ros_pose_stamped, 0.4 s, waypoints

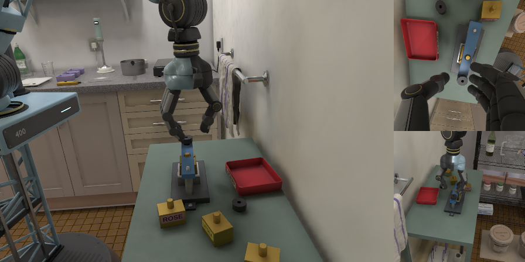R 659 -18 141, 0 1 -100, -92 -40 0, 44, tips 0 -35 176, 30 32 178, 0 33 178, -30 32 178. Camera 819 -663 403, -21 90 -38, 98 20 -5
pose: {position: {x: 0.6586, y: -0.0183, z: 0.1412}, orientation: {x: -0.836, y: 0.549, z: 0.001, w: 0.003}}
gripper: {position: 0.0442}
thumb: {thumb_x: 0.0000, thumb_y: -0.0348, thumb_z: 0.1759}
index: {index_x: 0.0303, index_y: 0.0322, index_z: 0.1778}
middle: {middle_x: 0.0000, middle_y: 0.0327, middle_z: 0.1781}
ring: {ring_x: -0.0303, ring_y: 0.0322, ring_z: 0.1782}

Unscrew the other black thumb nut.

pose: {position: {x: 0.6367, y: 0.0030, z: 0.1117}, orientation: {x: -0.706, y: 0.708, z: 0.002, w: -0.001}}
gripper: {position: 0.0443}
thumb: {thumb_x: 0.0000, thumb_y: -0.0355, thumb_z: 0.1758}
index: {index_x: 0.0303, index_y: 0.0317, index_z: 0.1778}
middle: {middle_x: 0.0000, middle_y: 0.0325, middle_z: 0.1781}
ring: {ring_x: -0.0303, ring_y: 0.0326, ring_z: 0.1781}
